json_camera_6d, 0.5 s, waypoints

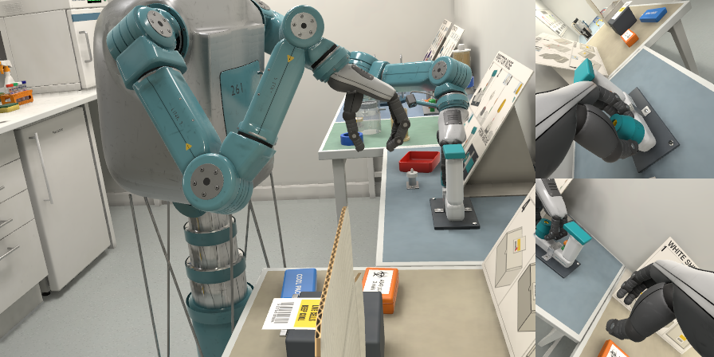R 180 -60 963, 11 95 29, 97 -4 -24, 35, tips 15 22 124, 24 72 125, 6 72 125. L 381 -6 1205, 11 95 29, 18 -31 93, 29, tips 10 -26 124, 25 -68 125, 7 -70 125. Base. Camera 450, -11 -95 -29
{"right": {"position": [0.180, -0.060, 0.963], "rotation": [0.216, -0.308, 0.927, 0.970, -0.043, -0.241], "gripper": 0.035, "thumb": [0.015, 0.022, 0.124], "index": [0.024, 0.072, 0.125], "middle": [0.006, 0.072, 0.125]}, "left": {"position": [0.381, -0.006, 1.205], "rotation": [-0.978, 0.048, 0.203, 0.178, -0.307, 0.935], "gripper": 0.029, "thumb": [0.010, -0.026, 0.124], "index": [0.025, -0.068, 0.125], "middle": [0.007, -0.070, 0.125]}, "base": [0.000, 0.000, 0.000]}

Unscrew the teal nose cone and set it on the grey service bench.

{"right": {"position": [0.180, -0.060, 0.963], "rotation": [0.218, -0.301, 0.929, 0.970, -0.037, -0.239], "gripper": 0.036, "thumb": [0.015, 0.021, 0.124], "index": [0.024, 0.072, 0.125], "middle": [0.006, 0.072, 0.125]}, "left": {"position": [0.383, -0.006, 1.205], "rotation": [-0.670, 0.286, -0.685, -0.734, -0.116, 0.669], "gripper": 0.014, "thumb": [0.022, -0.060, 0.110], "index": [0.022, -0.051, 0.119], "middle": [0.005, -0.051, 0.118]}, "base": [0.000, 0.001, 0.001]}
